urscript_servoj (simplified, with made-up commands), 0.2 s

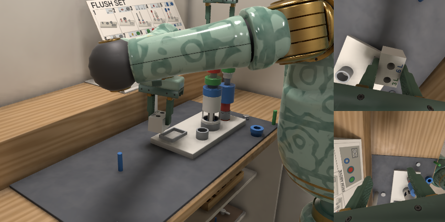R joints 124 20 -115 70 152 -105 138, 560 -147 299, -1 0 -100, -88 -47 1, 68. L joints 78 54 -82 118 111 -111 -143, 414 243 101, 2 5 -100, 89 46 4, 39. Torso joints 352. Base. Camera -264 810 483, 70 -61 -38, -66 -75 1
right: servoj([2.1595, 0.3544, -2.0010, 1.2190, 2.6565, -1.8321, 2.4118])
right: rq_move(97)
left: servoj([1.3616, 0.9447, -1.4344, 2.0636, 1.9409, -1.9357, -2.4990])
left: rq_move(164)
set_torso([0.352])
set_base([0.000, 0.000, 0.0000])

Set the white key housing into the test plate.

left: servoj([1.3642, 0.8475, -1.4425, 2.0555, 1.9310, -1.9657, -2.5634])
left: rq_move(252)
set_base([0.000, 0.000, -0.0002])
